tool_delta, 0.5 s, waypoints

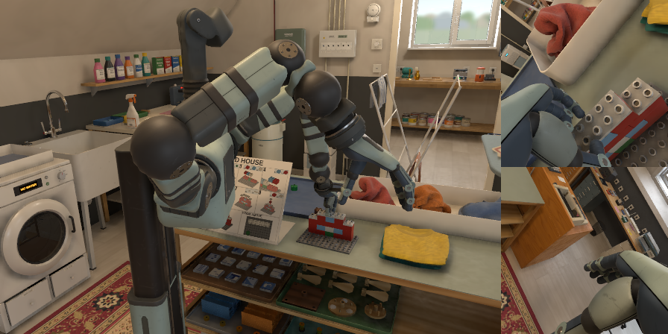R 197 260 599, 0 100 0, 99 0 -12, 81, tips 13 -10 103, 18 89 104, 3 90 105, -11 90 102. L 278 615 1291, 1 99 -12, -47 -10 -88, 21, tips 14 -15 91, 14 -60 90, 5 -38 53, -8 -36 47. Base. Camera 701, -1 31 95, 100 2 0

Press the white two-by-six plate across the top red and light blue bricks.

R499499500 L500525487510494502507t499504500i499493500m500501509r500502508 B500500500
